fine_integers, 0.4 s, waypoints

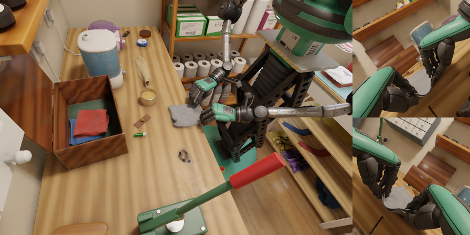R 359 8 25, 50 28 -82, 77 30 56, 0, tips 16 38 126, 22 51 126, 4 52 126, -13 47 121, -28 49 110. L 349 89 24, 49 -27 -83, -77 30 -56, 0, tips 15 -37 126, 21 -51 126, 5 -50 126, -12 -47 122, -27 -49 110. Base. Camera 652 510 614, -24 -58 -78, -96 27 10
35906,849,2482,15311,23023,7643,0,1587,3810,12562,2208,5105,12586,387,5175,12614,-1274,4699,12140,-2762,4882,10951,34932,8923,2377,-15380,23013,-7617,0,1468,-3732,12569,2055,-5128,12584,479,-5037,12552,-1226,-4738,12193,-2719,-4862,10952,0,0,0

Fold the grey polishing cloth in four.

35941,726,3238,15443,23162,7503,0,1873,7105,10991,1884,3279,11709,472,4181,12117,-1272,4777,12190,-2763,4876,10951,35271,9002,3238,-15485,23092,-7613,0,1827,-7074,11074,1935,-3231,11796,511,-4269,12156,-1226,-4730,12193,-2709,-4942,10948,14,4,1
